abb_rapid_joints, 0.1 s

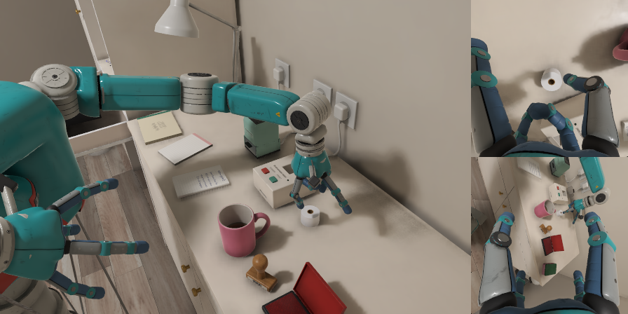R joints 68 47 -35 133 78 -72 99, 377 -29 1050, 28 73 -63, 96 -18 22, 126, tips 0 -73 123, 72 0 123, 0 72 123, -72 0 123. L joints 65 48 -47 62 -108 91 -100, 600 359 829, 6 -3 -100, -52 -86 0, 60, tips 0 37 123, 98 0 107, 0 -37 123, 17 0 79. Torso joints 366. Camera 686 -276 1406, -31 75 -58, 94 32 -9
T_ROB_R: MoveAbsJ [68.3,47.0,-34.6,132.6,77.5,-71.8,99.1], vmax, fine, tool0;
T_ROB_R: g_MoveTo 126.1;
T_ROB_R: Set_thumb [0.0,-72.5,123.2];
T_ROB_R: Set_index [72.4,0.0,123.3];
T_ROB_R: Set_middle [0.0,72.4,123.3];
T_ROB_R: Set_ring [-72.4,0.0,123.3];
T_ROB_L: MoveAbsJ [65.2,48.5,-47.0,62.1,-107.5,91.0,-99.5], vmax, fine, tool0;
T_ROB_L: g_MoveTo 60.0;
T_ROB_L: Set_thumb [0.0,36.7,123.1];
T_ROB_L: Set_index [97.8,0.0,106.7];
T_ROB_L: Set_middle [0.0,-36.7,123.0];
T_ROB_L: Set_ring [17.2,0.0,79.3];
Set_torso [366.2];

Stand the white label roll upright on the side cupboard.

T_ROB_L: MoveAbsJ [64.8,48.3,-47.1,62.0,-107.7,90.4,-99.4], vmax, fine, tool0;
T_ROB_L: g_MoveTo 60.4;
T_ROB_L: Set_thumb [0.0,36.8,122.7];
T_ROB_L: Set_index [98.1,0.0,106.4];
T_ROB_L: Set_middle [0.0,-37.7,123.8];
T_ROB_L: Set_ring [17.1,0.0,79.2];
